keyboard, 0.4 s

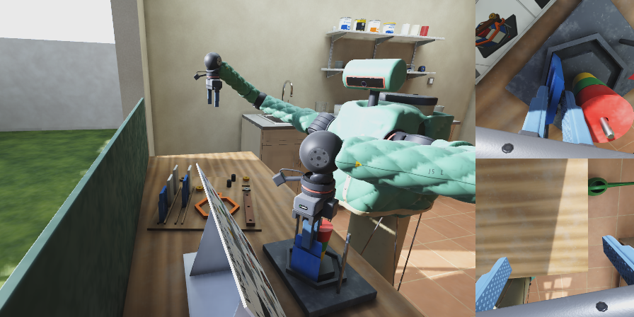R -126 169 1402, 0 100 0, -38 0 92, 110. L 175 360 500, 0 100 0, 65 0 76, 17. Camera 1344, 1 32 95, 100 -3 0

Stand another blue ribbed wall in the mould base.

L> r6
